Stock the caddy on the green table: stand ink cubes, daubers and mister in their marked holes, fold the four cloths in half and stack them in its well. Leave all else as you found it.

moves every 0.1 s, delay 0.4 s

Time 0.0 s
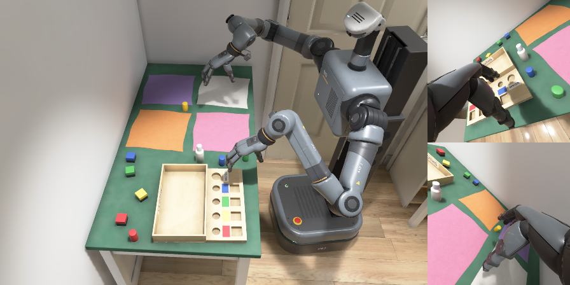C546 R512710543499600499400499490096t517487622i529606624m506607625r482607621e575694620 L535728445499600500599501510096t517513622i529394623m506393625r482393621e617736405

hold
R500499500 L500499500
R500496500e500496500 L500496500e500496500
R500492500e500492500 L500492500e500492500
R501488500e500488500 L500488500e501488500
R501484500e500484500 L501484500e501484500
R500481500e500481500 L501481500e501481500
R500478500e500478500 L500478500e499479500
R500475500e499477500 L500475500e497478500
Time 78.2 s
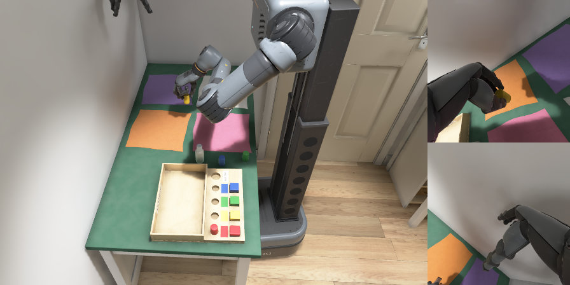C546 R434630536499600499400499491096t517487622i529606623m506607625r482607621e498614613 L477721531500600500600500508019t516472623i525437625m506437624r487458558e508663443

L511501453499484500500e520501470
L511501453499484499500e521499471
L511500453499484499500e522497471
L511500454499484500500e523495472
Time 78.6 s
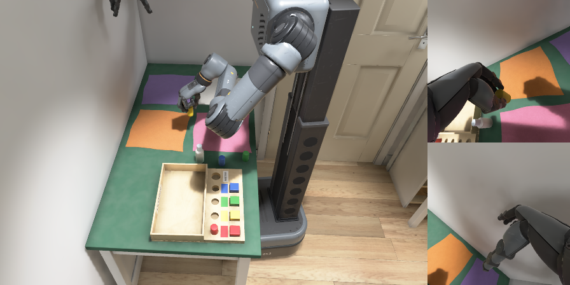C546 R434630536499600499400499491096t517487622i529606623m506607625r482607621e498613613 L482721511500600501595500532019t516472623i525437625m506437624r487458558e515665428

L511500453499484500500e524493472
L511500453499484500500e524491472
L511500455499484500500e524490474
L510501456500485500500e524487476
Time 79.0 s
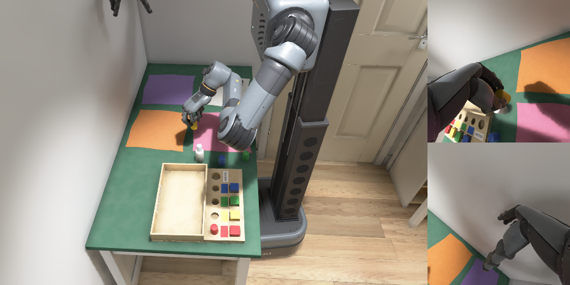C546 R434630536499600499400499491096t517487622i529606623m506607625r482607621e498614613 L486721493500600500586500551019t516472623i525437625m506437624r487458558e524664415

L510502456500486500500e524485477
L510502458499487500500e522483479
L510504457499488500500e522480479
L510506456500490500500e523476479
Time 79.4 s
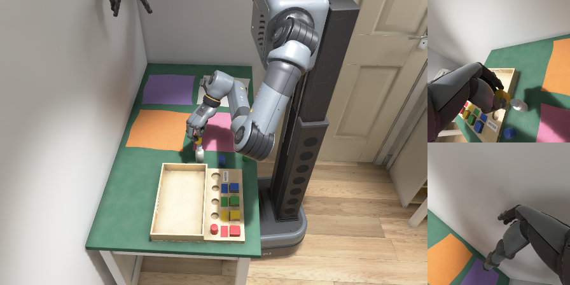C546 R434630536499600499400499491096t517487622i529606623m506607625r482607621e498614613 L491721470500600500569500572019t516472623i525437625m506437624r487458558e535660403

L511508454499491500500e523474479
L511507454499492500500e520472482
L511508454500491500500
L510508455500491500500
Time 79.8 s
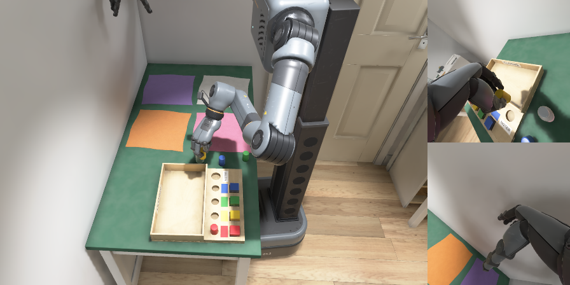C546 R434630536499600499400499491096t517487622i529606623m506607625r482607621e498613613 L495722451500600500553500585019t516472623i525437625m506437624r487458558e545653393

L510508455499491500500
L511508454499491500500
L510511458500492500500
L508516464500493500500e504487497
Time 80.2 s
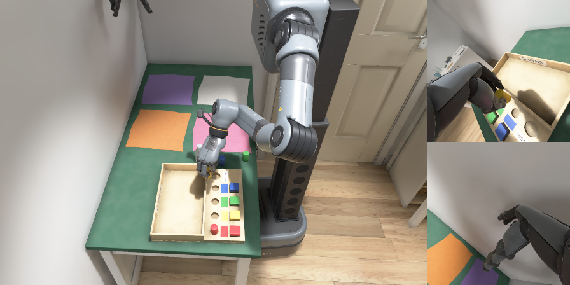C546 R434630536499600499400499491096t517487622i529606623m506607625r482607621e498614613 L500725431500600500541500591019t516472623i525437625m506437624r487458558e555640385

L506521475500495500500
L503525487
L501524497
L500519500
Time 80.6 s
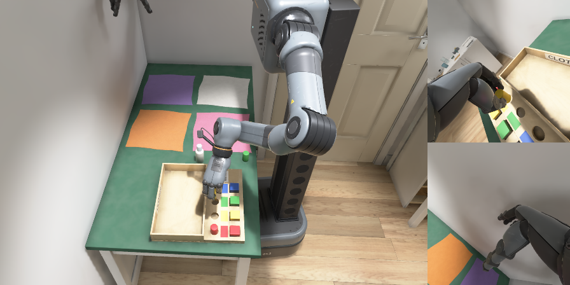C546 R434630536499600499400499491096t517487622i529606623m506607625r482607621e498614613 L504730412500600500529500596019t516472623i525437625m506437624r487458558e561630381

L501511501
L501504501
hold
hold
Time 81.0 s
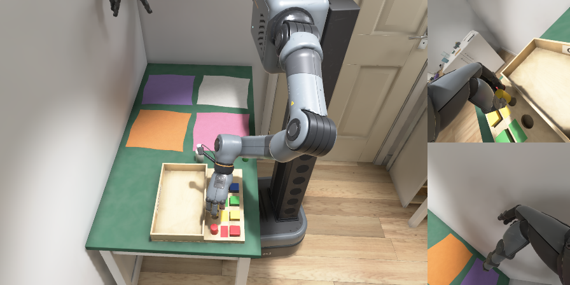C546 R434630536499600499400499491096t517487622i529606623m506607625r482607621e498614613 L506739404500600500525500597019t516472623i525437625m506437624r487458558e561633382

hold
L500500500
L500501500501500501500
L500501500502500502500
L501501500502500503500
L501501500501499503500
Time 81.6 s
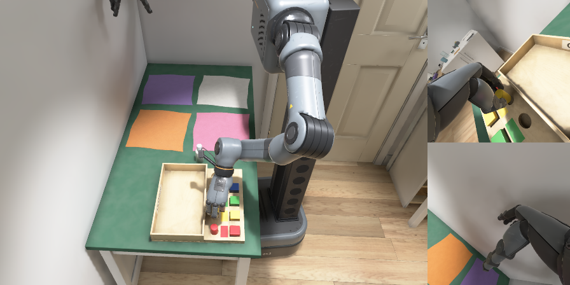C546 R434630536499600499400499491096t517487622i529606623m506607625r482607621e498614613 L506743405500600500525500597019t516472623i525437625m506437624r487458558e561636382

L501502500501500503500
L500503500
L501504500501500501500
L500504500
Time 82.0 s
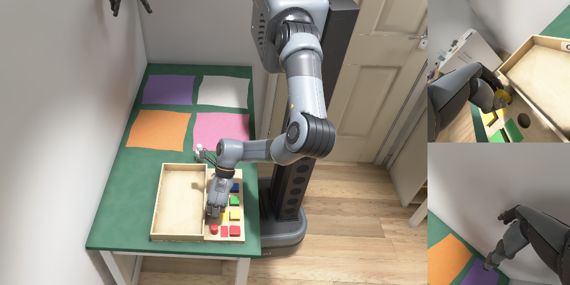C546 R434630536499600499400499491096t517487622i529606623m506607625r482607621e498614613 L506743405497600502525499597019t516472623i525437625m506437624r487458558e562635382

L500504500
L500504500
L501504500
L501504500
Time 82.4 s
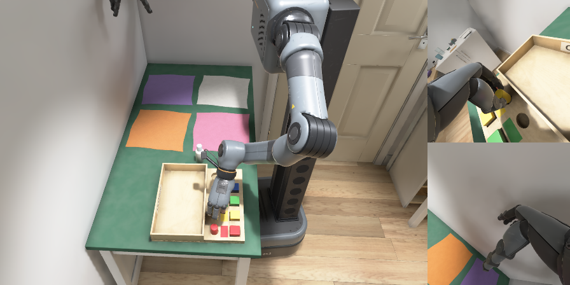C546 R434630536499600499400499491096t517487622i529606623m506607625r482607621e498614613 L506745405494600504525498597019t516472623i525437625m506437624r487458558e562635382

L500504500
L500504500
L500504500
L500503500
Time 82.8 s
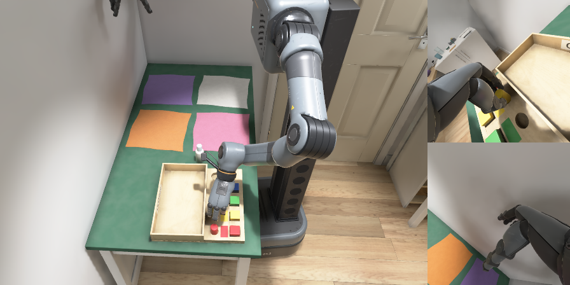C546 R434630536499600499400499491096t517487622i529606623m506607625r482607621e498614613 L506747405494600504525498597019t516472623i525437625m506437624r487458558e562637383

L500502500
hold
L500500500
hold
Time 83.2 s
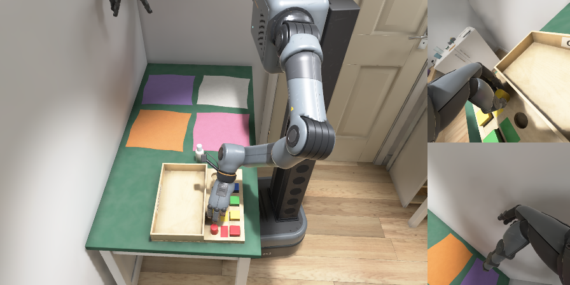C546 R434630536499600499400499491096t517487622i529606623m506607625r482607621e498614613 L506748405494600504525498597019t516472623i525437625m506437624r487458558e562638383

hold
hold
hold
hold
Lt501496499i500504499m500501500
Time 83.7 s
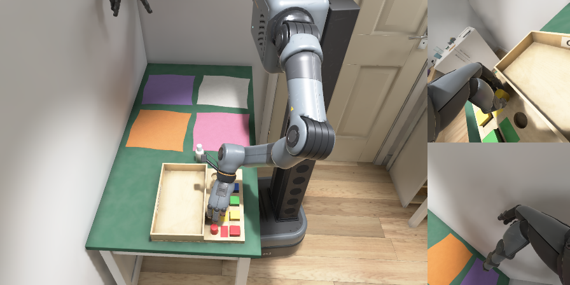C546 R434630536499600499400499491096t517487622i529606623m506607625r482607621e498614613 L506749405494600504525498597019t516473623i525437625m506437624r487458558e562638383

Lt500499500i500501500m500501500
Lt500501500i500499500m500499500
Lt500501500i500498500m500498500
Lt500502500i500497500m500497500
Lt500502500i500497500m500497500
Lt500505500i501493500m500494500r500501503
Lt501502500i501495500r500501505
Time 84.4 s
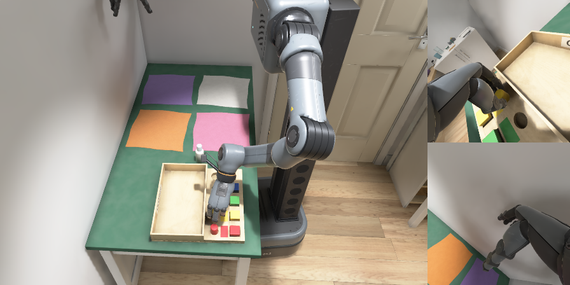C546 R434630536499600499400499491096t517487622i529606623m506607625r482607621e498614613 L506748405494600504525498597021t516474624i525436625m506437624r487458558e562638383

Lr500501506
Lr500501505
Lm500499500r500500504
hold
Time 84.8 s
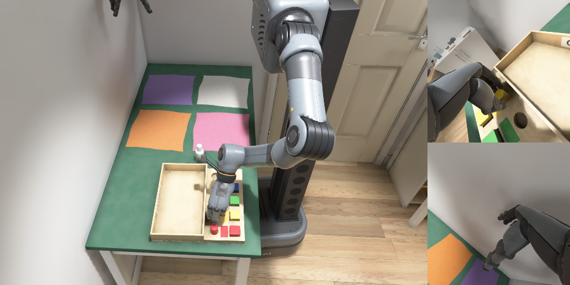C546 R434630536499600499400499491096t517487622i529606623m506607625r482607621e498614613 L506749405494600504525498597028t516476623i525432625m506433624r487458558e562638383

Lr500500501
hold
hold
L500493500
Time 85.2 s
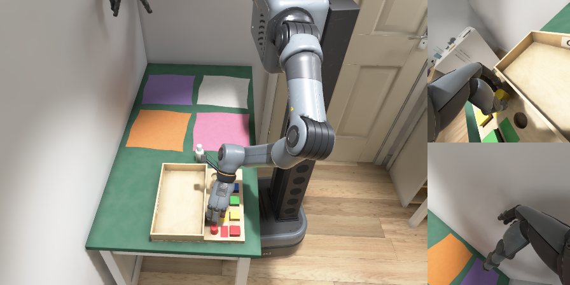C546 R434630536499600499400499491096t517487622i529606623m506607625r482607621e498614613 L506749405494600504525498597032t517477623i526429625m506429624r487460565e562638383

L500486500t500501500m500499500
L501478501
L502473503i500499499m500499500
L504475511500503500500t500501500
L508482520499507499500t500501500i500498500m500499500
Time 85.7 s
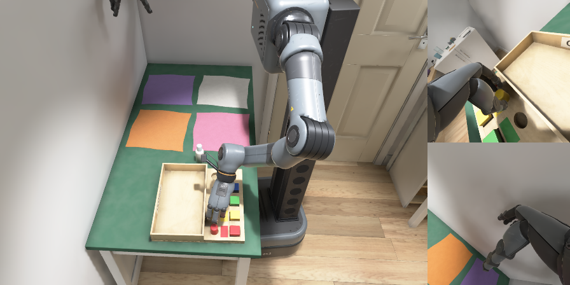C546 R434630536499600499400499491096t517487622i529606623m506607625r482607621e498614613 L506747405494600504525498597032t517477623i526429625m506429624r487460566e562638383

L514491530499511499500
L517497537500513499500t500502500m500498500
L518500540500513499500m500499500e502515504
L518500540499513499500t500502500i500499500m500499500e501518505
